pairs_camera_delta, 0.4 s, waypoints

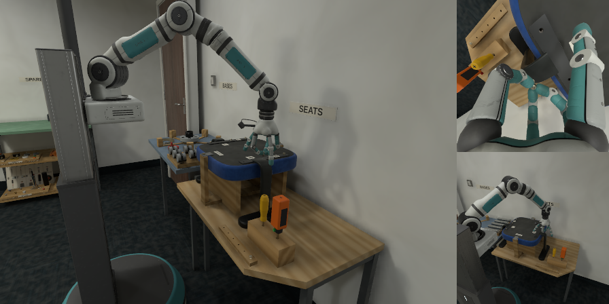R 145 10 1025, -3 95 31, 88 -12 45, 6, tips 0 -11 132, 94 -31 143, 7 10 133, -6 8 132, -89 -29 145. Base. Camera 608, 1 -96 -30

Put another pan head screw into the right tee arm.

position x=+31 y=-10 z=+79 rotation rx=+0.3 ry=+0.0 rz=-0.2 grip=-6 thumb thumb_x=+0 thumb_y=+4 thumb_z=-3 index index_x=+0 index_y=-1 index_z=+0 middle middle_x=-4 middle_y=-5 middle_z=-4 ring ring_x=+4 ring_y=-2 ring_z=-3 little little_x=+0 little_y=+0 little_z=+0 | base forward=+0 left=+0 turn_left=+0.0
